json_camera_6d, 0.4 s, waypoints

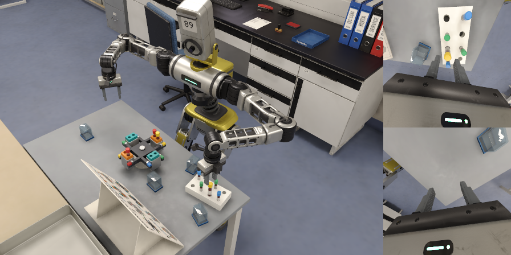R -410 -158 1781, -2 77 64, -95 18 -24, 62. L 78 213 1406, -1 77 64, 77 -40 50, 33. Base. Camera 1202, 2 -77 -64
{"right": {"position": [-0.410, -0.158, 1.781], "rotation": [0.304, 0.614, -0.728, -0.952, 0.182, -0.244], "gripper": 0.062}, "left": {"position": [0.078, 0.213, 1.406], "rotation": [-0.636, -0.500, 0.587, 0.771, -0.399, 0.496], "gripper": 0.033}, "base": [0.000, 0.000, 0.000]}

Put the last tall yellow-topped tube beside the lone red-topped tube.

{"right": {"position": [-0.410, -0.158, 1.781], "rotation": [0.304, 0.614, -0.728, -0.952, 0.182, -0.245], "gripper": 0.062}, "left": {"position": [0.078, 0.235, 1.426], "rotation": [-0.637, -0.500, 0.587, 0.771, -0.400, 0.496], "gripper": 0.033}, "base": [0.000, 0.000, 0.000]}
